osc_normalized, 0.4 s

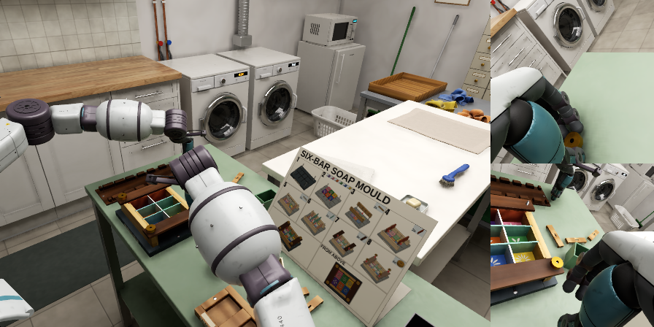R 641 -172 135, 0 0 -100, 89 46 0, 30, tips 21 32 154, 34 83 155, 9 83 154. L 973 190 20, 0 0 -100, -79 -61 0, 19, tips 21 -37 153, 34 -76 155, 9 -77 154. Base. Camera 116 -646 728, 72 46 -52, 56 -83 4

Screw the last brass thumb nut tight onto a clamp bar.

[0.000, 0.000, 0.000, 0.000, 0.000, 0.000, 0.49, 0.000, 0.000, 0.000, 0.000, 0.000, 0.000, 0.000, 0.000, 0.000, -0.075, -0.033, 0.085, 0.000, 0.000, 0.000, 0.93, 0.000, 0.018, 0.004, 0.000, 0.000, 0.000, 0.000, -0.006, 0.003, 0.000, 0.000, 0.000]
